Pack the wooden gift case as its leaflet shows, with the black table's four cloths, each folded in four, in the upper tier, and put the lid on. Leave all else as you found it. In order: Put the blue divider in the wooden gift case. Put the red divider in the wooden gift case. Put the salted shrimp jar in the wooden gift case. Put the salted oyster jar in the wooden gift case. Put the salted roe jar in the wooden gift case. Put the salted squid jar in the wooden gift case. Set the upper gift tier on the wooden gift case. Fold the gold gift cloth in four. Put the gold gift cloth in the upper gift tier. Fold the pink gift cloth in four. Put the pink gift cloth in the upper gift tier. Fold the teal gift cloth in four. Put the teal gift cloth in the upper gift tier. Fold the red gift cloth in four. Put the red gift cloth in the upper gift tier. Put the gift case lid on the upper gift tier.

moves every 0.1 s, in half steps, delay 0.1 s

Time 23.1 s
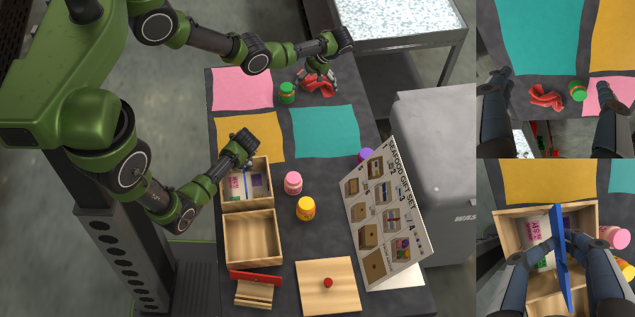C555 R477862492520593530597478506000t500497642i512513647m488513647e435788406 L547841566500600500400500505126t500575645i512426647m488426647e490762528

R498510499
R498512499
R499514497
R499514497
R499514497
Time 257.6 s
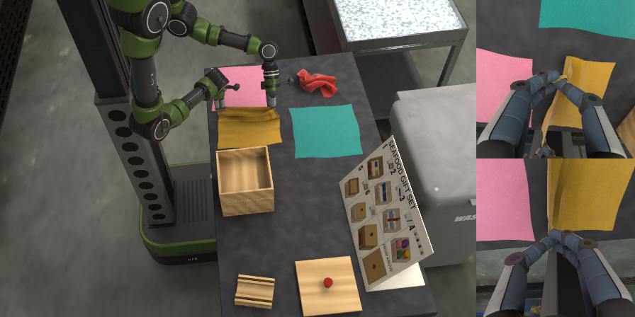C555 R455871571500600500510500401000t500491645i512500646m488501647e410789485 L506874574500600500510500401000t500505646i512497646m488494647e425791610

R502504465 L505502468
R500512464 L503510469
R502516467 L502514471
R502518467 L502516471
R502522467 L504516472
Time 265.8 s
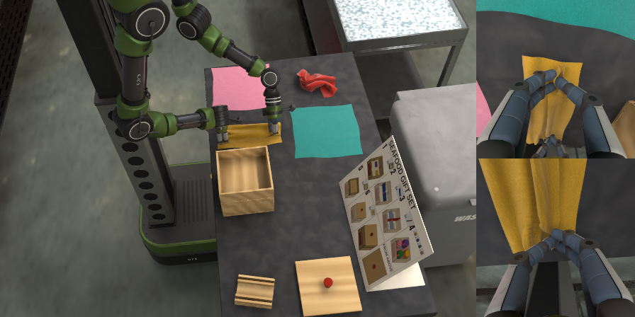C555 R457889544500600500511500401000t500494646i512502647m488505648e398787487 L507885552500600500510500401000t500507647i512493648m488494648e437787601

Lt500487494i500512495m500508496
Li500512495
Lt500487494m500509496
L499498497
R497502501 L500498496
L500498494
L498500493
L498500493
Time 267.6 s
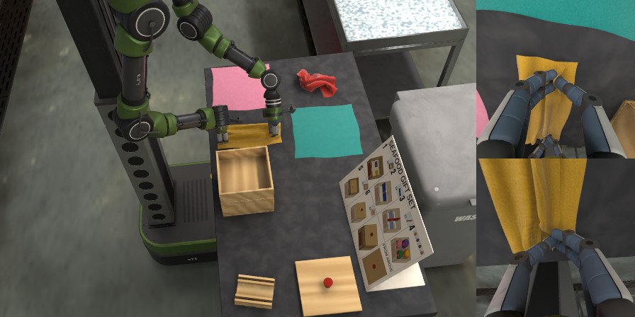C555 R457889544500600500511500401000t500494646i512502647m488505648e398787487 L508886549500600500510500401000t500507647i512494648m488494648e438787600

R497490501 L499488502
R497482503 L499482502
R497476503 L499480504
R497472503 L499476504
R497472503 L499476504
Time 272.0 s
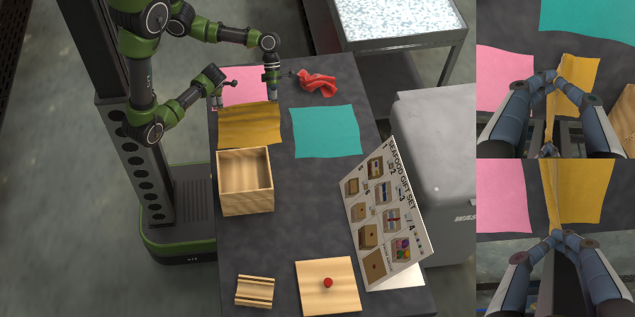C555 R453862568500600500510500401000t500495646i512502647m488505648e406788481 L507862574500600500510500401000t500507647i512494648m488494648e423791610

R490514550 L493514548
R491516548 L492516546
R492518544 L490520543
R494522540 L492524540
R492526538 L493526536
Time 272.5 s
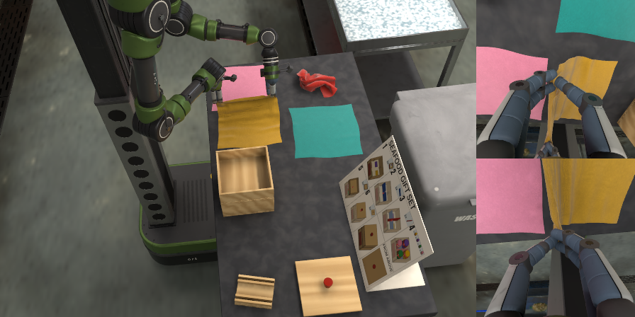C555 R452865578500600500510500401000t500495646i512502647m488505648e413790487 L506865583500600500510500401000t500507647i512494648m488494648e421791611

R493528536 L494528534
R494528534 L495528532
R494528534 L495530532
R494528534 L495528532
R494530534 L494528534
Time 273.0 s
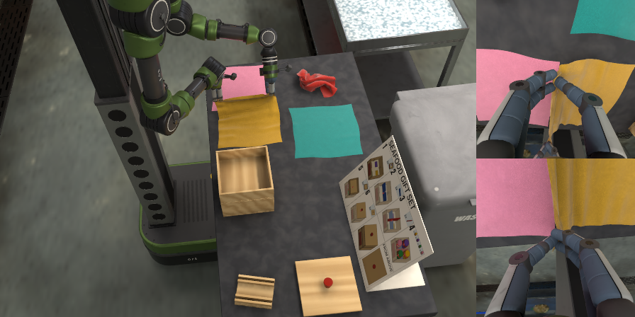C555 R451872586500600500510500401000t500495646i512502647m488505648e417791493 L505872591500600500510500401000t500507647i512494648m488494648e421791612

R494530534 L494528534
R494530534 L494528534
R493528536 L495530532
R494526534 L495528530
R493524530 L494526528
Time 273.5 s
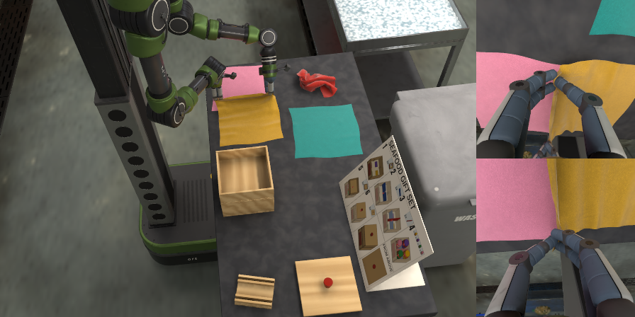C555 R450879594500600500510500401000t500495646i512502647m488505648e421791501 L505879599500600500510500401000t500507647i512494648m488494648e422791613

R495520524 L496518522
R496514516 L496512516
R497506509 L497506508
hold
hold
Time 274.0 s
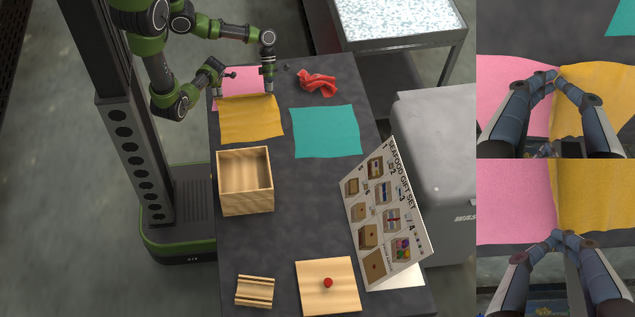C555 R450882598500600500510500401000t500495646i512502647m488505648e423791507 L504882603500600500510500401000t500507647i512494648m488494648e424791614

hold
hold
hold
R499500497
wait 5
R500496496 L499498497
R501494492 L500494494502500501500
R501488485 L502490490
R501484479 L502484484504500500500
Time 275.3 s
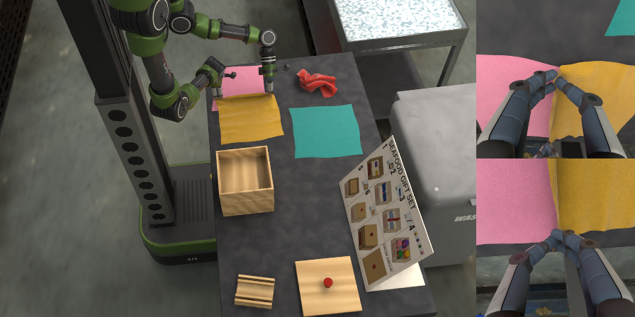C555 R450882598500600501510501401000t500495646i512502647m488505648e423791506 L504882602500600500511500401000t500507647i512494648m488494648e424791614

R503480475503500499500 L503482480504500500500
R503476474 L505480476506500500500
R504476472 L505480476506500500500
R505474470502500501500 L505478474506500500500
R505476470502500501500 L505480476506500500500
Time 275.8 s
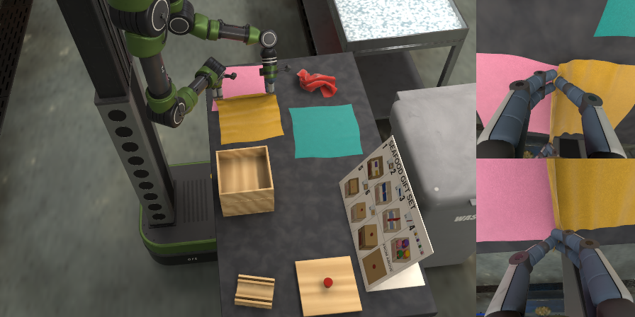C555 R451878593500600502510502401000t500495646i512502647m488505648e421791500 L505879599500600503510503401000t500507647i512494648m488494648e423791613

R505478470 L505480474506500500500
R504482467502500501500 L504484472506500500500
R504484467504500500500 L503486469506500500500
R502488465 L504490467508500501500
R503490463504500500500 L504490465508500501500
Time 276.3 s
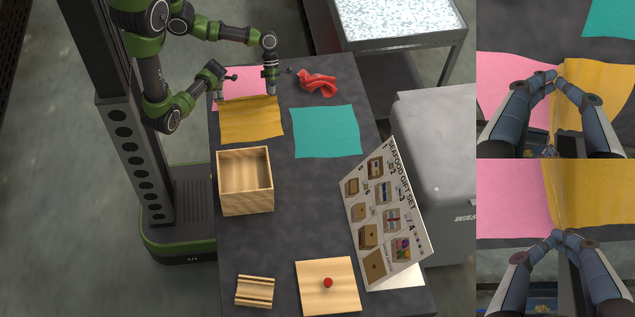C555 R452873586500600504510504401000t500495646i512502647m488505648e417791493 L506875593499600509510509401000t500507647i512494648m488494648e423791612

R503492463 L504492465508500501500
R505492463504500501500 L502492465508500501500
R503492463 L502492465508500501500
R503492463504500501500 L502492465508500501500
R502492465 L502492467508500501500
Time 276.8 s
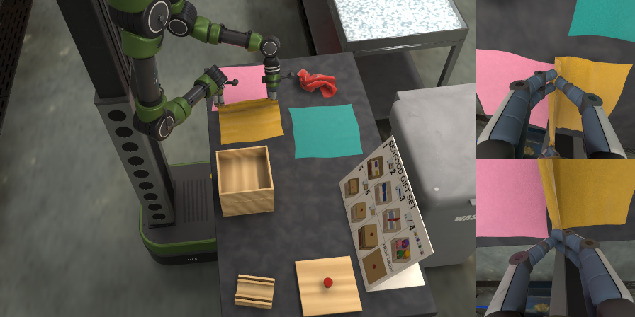C555 R453872579500600506510506401000t500495646i512502647m488505648e413790487 L507873586499599514510514402000t500507647i512494648m488494648e425791610

R503492469503500499500 L503494469508500501500
R501494475 L502494477
R500496483 L500496483504500501500
R499498491
hold
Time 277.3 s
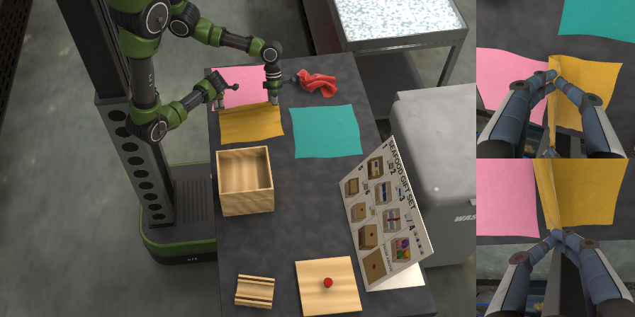C555 R454870573500600508510508401000t500495646i512502647m488505648e408789483 L508872580498598520510520403000t500507647i512494648m488494648e427790608

hold
hold
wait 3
R498500499502500501500
hold
hold
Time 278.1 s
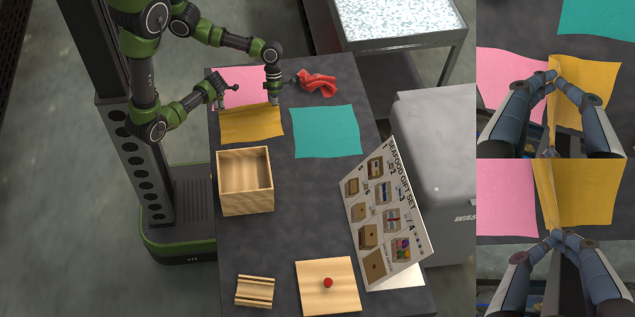C555 R454870572499600509510509401000t500495646i512502647m488505648e408788483 L508872579498598520510521403000t500507647i512494648m488494648e427790608

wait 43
R499500497 L499500497503500499500
R500502496 L500502494
R500506487 L502504488504500500500
R501510481502500501500 L502508484506500500500
R502512477504500501500 L504510478508500501500
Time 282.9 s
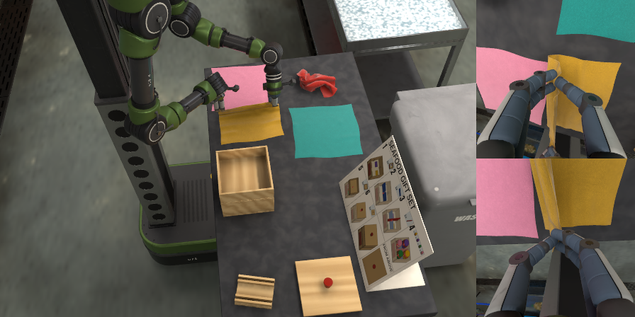C555 R454870571499600509510509401000t500495646i512502647m488505648e408788483 L508873579498598522510522403000t500507647i512494648m488494648e428790608

R503514474 L503512475508500501500
R504514472504500500500 L503512474508500501500
R504516472 L503512474509500499500
R504516472504500500500 L503512474509500499500
R504516472 L503512474508500501500
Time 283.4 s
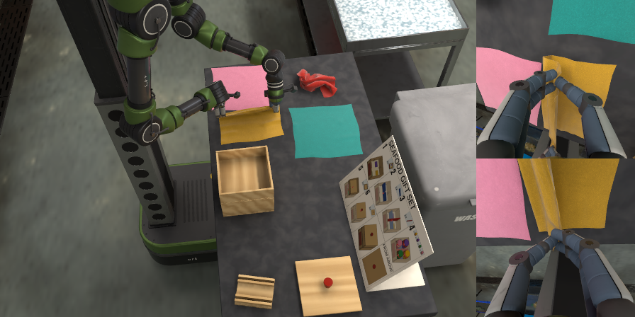C555 R455873566499599511510511401000t500495646i512502647m488505648e404787482 L509875574497596527510527404000t500507647i512494648m488494648e432789604

R503514474504500501500 L505510474506500500500
R503512475 L502510477506500500500
R502510482 L502506484506500500500
R500508487 L500504489
L500502494
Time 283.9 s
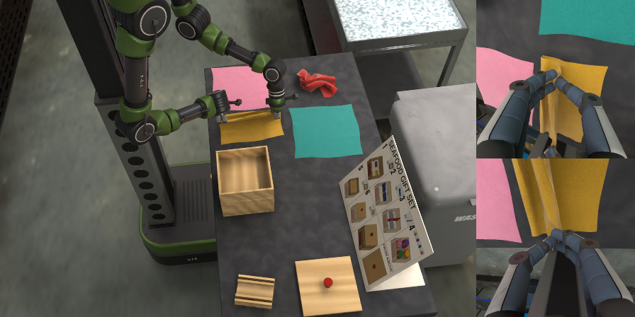C555 R456877560498599514510514402000t500495646i512502647m488505648e400787483 L510878569497594533510534406000t500507647i512494648m488494648e437787601

R498502499500498500500
hold
hold
R498498499
hold
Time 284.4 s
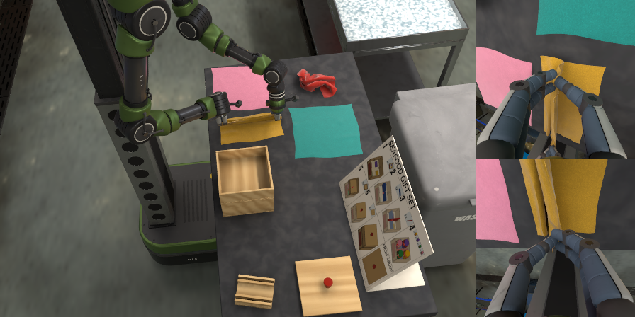C555 R456877559498599514511514402000t500495646i512502647m488505648e400787484 L510878568497594534510534407000t500507647i512494648m488494648e438787600

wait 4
R498502499 L498500499
R499504497502502501500 L499504497502500501500
R500510494 L500508494504500501500
R502514488503502499500 L502512488
R501518485503500499500 L501518485506500500500
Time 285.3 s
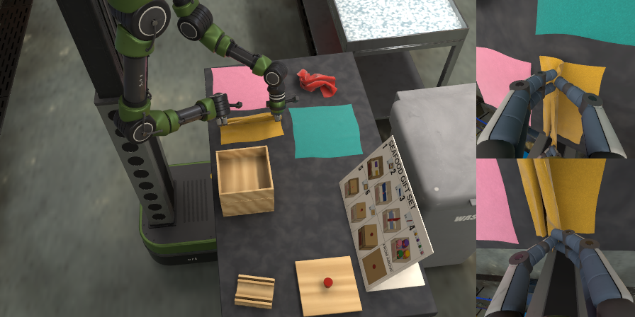C555 R456878558498599515510515402000t500495646i512502647m488505648e399787484 L510879567496593535510536407000t500507647i512494648m488494648e439786599

R502520484503500499500 L502520482506500500500
R502522482504500500500 L502520484506500500500
R502520482 L502518482506500500500
R502520482 L501518481
R502518482 L503516480504500501500
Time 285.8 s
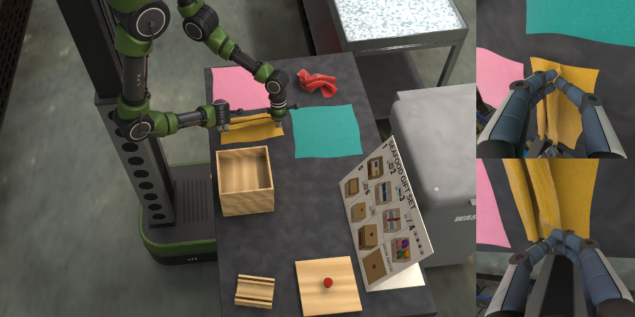C555 R457882555498598517510517402000t500495646i512502647m488505648e398787486 L511883564496592539510540409000t500507647i512494648m488494648e444784595

R501518481 L502514482
R501516481 L502512482502500501500
R501516481 L501510481
R501514481500500500500 L500510483
R501510485 L501506485501500498500
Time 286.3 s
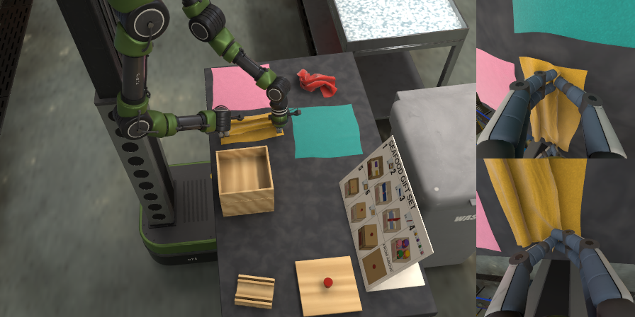C555 R457886551498598518510518402000t500495646i512502647m488505648e397787489 L511887559495591541510542410000t500507647i512494648m488494648e451780589

R501506492 L499506491
R500504496 L500502496
L498500499500500500500
hold
hold
hold
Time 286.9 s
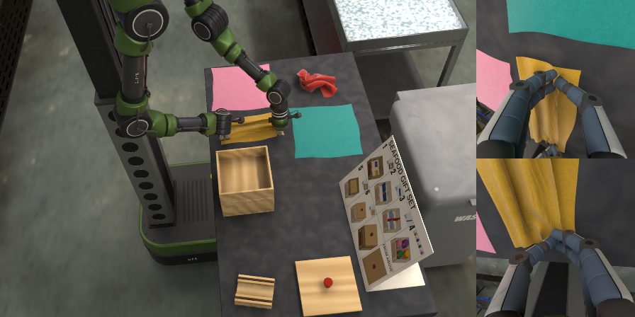C555 R458888549498598518510518402000t500495646i512502647m488505648e397787490 L511888557496591542510542410000t500507647i512494648m488494648e454777586

hold
R497500503
hold
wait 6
R498500499t500506497i500497498m500494497 L498500499t500492495i500508496m500505497
R499500497t500494499i500509500m500505499 L499500497t500504498i500496498m500495499
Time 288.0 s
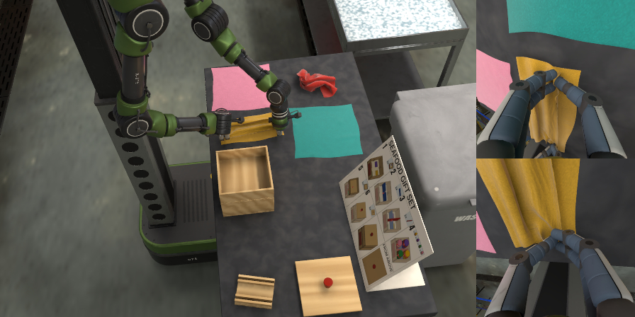C555 R458888549498598518510518402000t500495646i512502647m488505648e397787490 L512887557496591542510542410000t500507647i512494648m488494648e454777586

Rt500483500i500518500m500514499 L500500496t500515499i500486499m500486499
R498500495t500482500i500516500m500518499 L498498493t500517500i500483500m500484500
R498498493t500485500i500516500 L499498491t500514500i500486500m500487500
R499494491498500499500t500493500i500509500m500508500 L497496490497500501500t500509500
R502492490t500498500i500505500 L500494489496500500500t500508501
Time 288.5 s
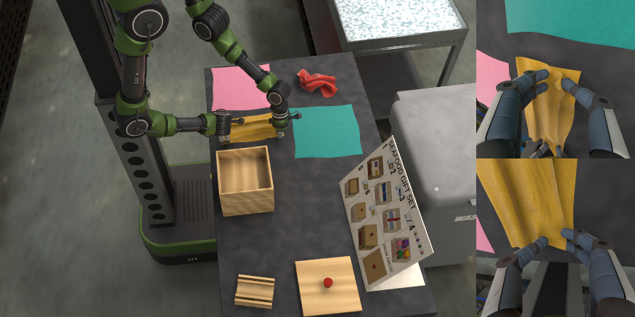C555 R458888548498598518510518402024t500478646i512518646m488520647e396787490 L512887556496591542510542410022t500519645i512480647m488480647e455776585

R501488492496500500500 L499490491492500499500t500508501i500499500m500499500
R500482494496500500500 L498484493490500498500
R501472498494500500500 L494476498486500497500t500501500
R501464503492500499500 L493464502482500498500t500498500
R501456509488500498500 L491454507480500497500t500497500
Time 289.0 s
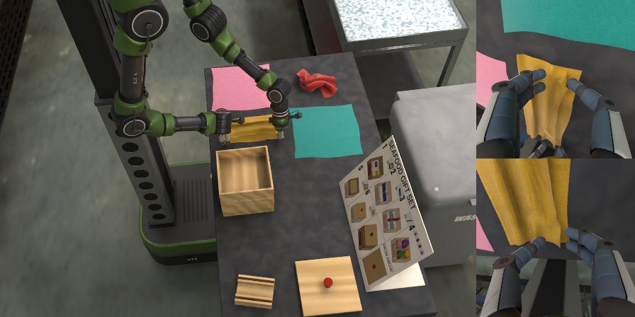C555 R458885546498599515510515402030t500476646i512523646m488523647e394786490 L512885554496593537510537408033t500527645i512477647m488477647e451779588

R500450513488500498500 L489448513477500498500
R501446513486500497500 L488446515475500497500
R501446513488500498500 L488446515475500497500
R501448513488500498500 L489448513478500496500
R501454513490500498500 L490452511480500497500
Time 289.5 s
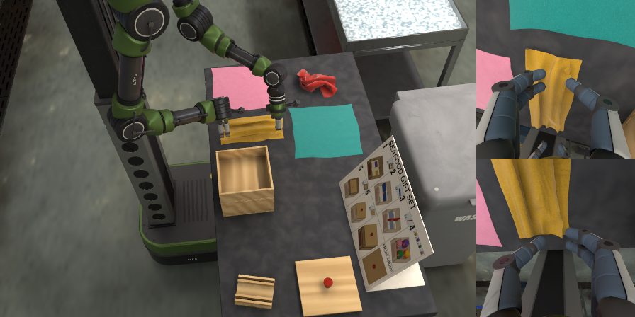C555 R459875548500600506510506401030t500476646i512523646m488523647e394785485 L510875556498598520510521403030t500524645i512477647m488477647e438787599

R501462509492500499500 L491462507484500498500
R500474506494500500500 L493472506487500500500
R499486504
hold
hold
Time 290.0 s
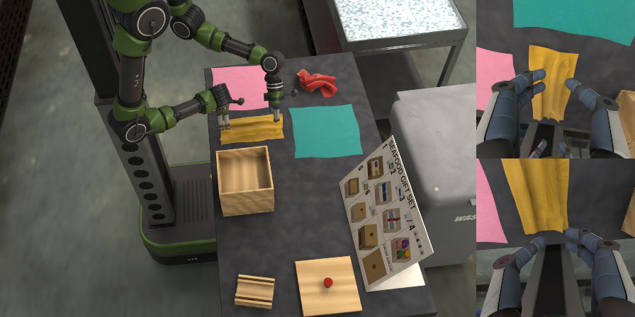C555 R459868549500600501510501401030t500476646i512523646m488523647e395785483 L509868557499600509510509401030t500524645i512477647m488477647e431789604

hold
R498504499 L497504501
R498516499e500518500 L497516501e500518500
R497534501e500536500 L497534501e500536500
R497550501e502552501 L498550499e500552500
R497556501e502556501 L498556499e500554500
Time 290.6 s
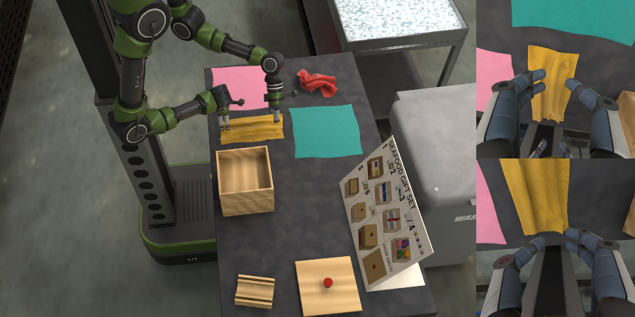C555 R459870550500600500510500401030t500476646i512523646m488523647e395788483 L509870557499600509510509401030t500524645i512477647m488477647e431791604

R498552499e500554500 L500552500e500554500
R498538499e500544500 L500538500e497544501
L497518501
R497506501 L497504501
hold
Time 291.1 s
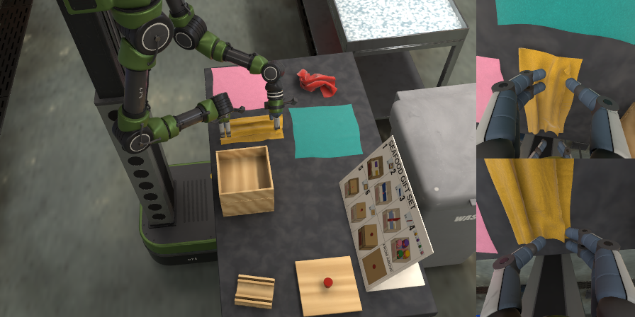C555 R459880549500600500510500401030t500476646i512523646m488523647e395798483 L509880557499600509510509401030t500524645i512477647m488477647e431802604

hold
hold
Lt500495500i500496500m500495500
Lt500497501i500493501m500493501
Lt500497501i500493501m500493501
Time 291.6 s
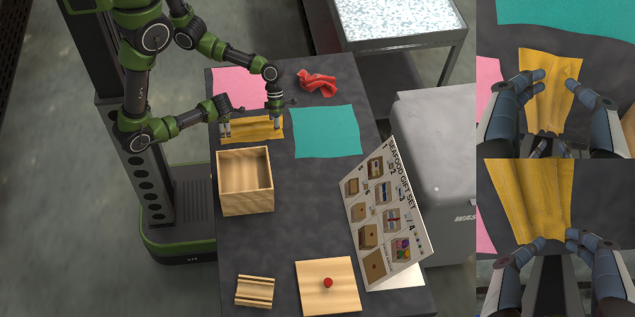C555 R459880550500600500510500401030t500476646i512523646m488523647e395798483 L509880557499600509510509401030t500523645i512476647m488476647e431801604

Lt500497501i500493501m500493501
Lt500497501i500494501m500494501
Lt500496500i500494500m500494500
Lt500495500i500495500m500495500
Lt500494500i500496500m500495500
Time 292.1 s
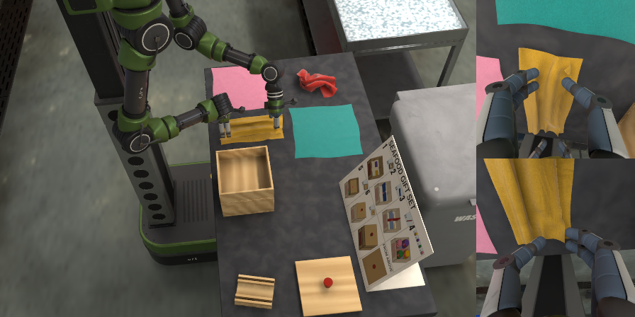C555 R459880550500600500510500401030t500476646i512523646m488523647e395798483 L509880557499600509510509401035t500518647i512466648m488466648e431802604

Lt500494499i500495499m500495499
Lt500494499m500495500
Li500496499m500495499
Li500495499m500495499
Li500494500m500495500
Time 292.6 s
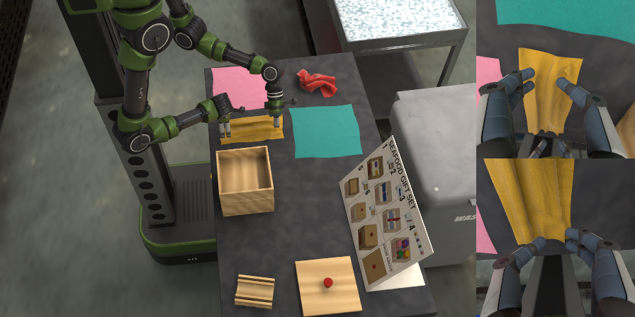C555 R459880550500600500510500401030t500476646i512523646m488523647e395798483 L509880557499600509510509401033t500509646i512459647m488458647e431801604

R500498500 Lm500497500
R504490495 L497498501500504500500i500497500m500498500
R512476490498502499500 L497498501500510500500
R522456480498504499500 L499494504498520499500
R534436472500506500500 L499492504498530499500
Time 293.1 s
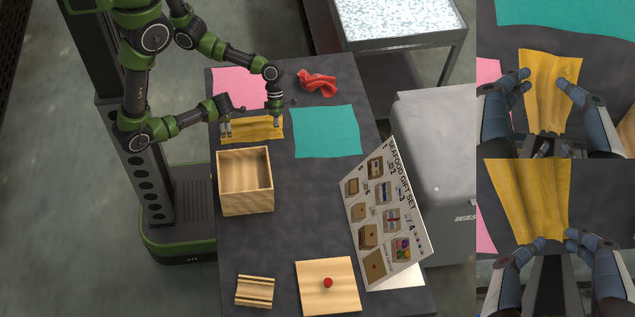C555 R461878548500600500510500400030t500476646i512523646m488523647e395798483 L509880557499600509507509401037t500509646i512454647m488454647e431801604

R543422465500506500500 L500490506498538499500
R551414461500506500500 L498490506498542499500
R553410460498506499500 L500490506498544499500
R552410457498508499500 L500490506498544499500
R552418451497512501500 L500492506497544501500
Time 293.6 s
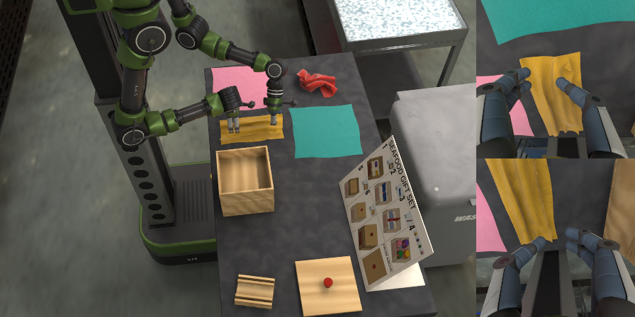C555 R469863541500600501506501400030t500476646i512523646m488523647e392798490 L509878558502600507482508402038t500509646i512454647m488454647e434801603

R551428442497516501500 L498492506497544501500
R552446428498520499500 L498492506497544501500
R552462417498526499500 L498492506497544501500
R551476408498530499500 L498496506497544501500
R550482404498532499500 L498500506497544503500
